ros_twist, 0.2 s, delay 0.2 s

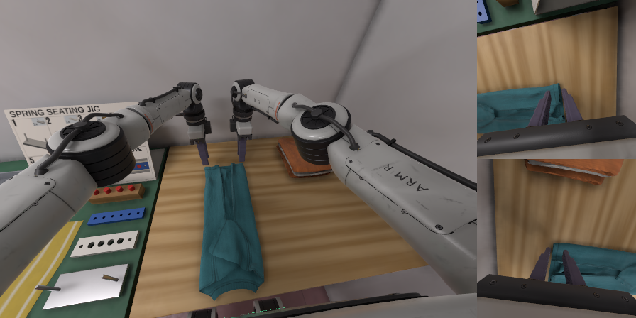R 615 -77 825, -9 3 -100, -100 -1 9, 32. L 612 69 826, -9 -4 -100, 100 1 -9, 29. Base. Head -7 46. Camera 150 -10 1287, 69 -8 -72, -12 -99 0

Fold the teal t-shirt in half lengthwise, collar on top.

right_twist: {linear: {x: 0.000, y: 0.002, z: -0.093}, angular: {x: 0.00, y: 0.00, z: 0.00}}
right_gripper: {position: 0.032}
left_twist: {linear: {x: -0.002, y: 0.002, z: -0.093}, angular: {x: 0.00, y: 0.00, z: 0.00}}
left_gripper: {position: 0.029}
cmd_vel: {linear: {x: 0.000, y: 0.000}, angular: {z: 0.00}}
head: {pan: 0.00, tilt: 0.00}
